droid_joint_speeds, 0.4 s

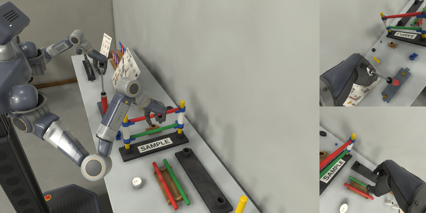R joints 46 68 -45 98 47 -102 24, 541 -271 344, 0 0 -100, 100 -1 0, 17, tips 15 24 124, 15 70 125, 6 44 74, -10 40 66, -22 39 59. L joints 81 76 -63 117 82 -84 10, 420 294 321, -1 1 -100, -94 34 1, 0, tips 16 -36 124, 17 -57 126, 6 -45 63, -11 -43 56, -22 -42 51. Torso joints 601. Base. Camera 238 -1019 1012, 32 74 -59, 93 -38 2

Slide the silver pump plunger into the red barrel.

[0.00, 0.00, 0.00, 0.00, 0.00, 0.00, 0.00, 0.82, 0.000, 0.000, 0.000, 0.000, 0.000, 0.000, 0.000, 0.000, 0.000, 0.000, 0.000, 0.000, 0.000, 0.000, 0.000, 0.07, -0.16, -0.14, 0.05, -0.15, 0.07, -0.07, 1.00, 0.000, 0.000, 0.000, 0.000, 0.000, 0.000, 0.000, 0.000, 0.000, 0.000, 0.000, 0.000, 0.000, 0.000, 0.000, 0.000, 0.000, 0.000, 0.000]
